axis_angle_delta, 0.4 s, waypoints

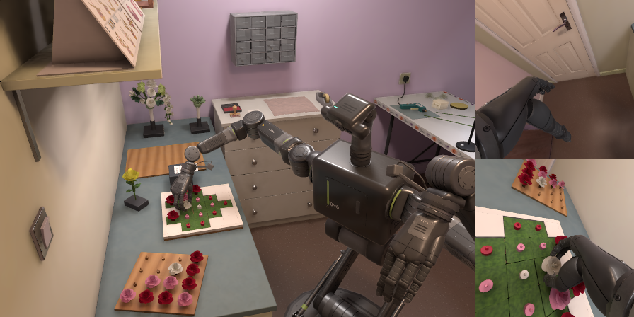R 347 -620 48, 0 0 -100, 94 34 0, 41, tips 16 17 124, 24 73 125, 6 73 125, -10 43 56, -22 42 51. L 453 330 420, 0 0 -100, -100 0 0, 96, tips 15 12 123, 21 -106 124, 4 -106 125, -13 -107 122, -28 -104 102. Base. Camera 1027 518 973, -58 -66 -48, -75 67 -3

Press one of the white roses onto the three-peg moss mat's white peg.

right position: -0.1 0.0 0.3; rotation: 0.14 0.93 0.33 0.2; gripper: 2.8; thumb: 0.0 0.2 0.0; index: 0.0 -0.1 0.0; middle: 0.0 -0.1 0.0; ring: 0.0 0.0 0.0; little: 0.0 0.0 0.0
left position: 0.0 0.0 0.0
base: 0.0 0.0 0.0
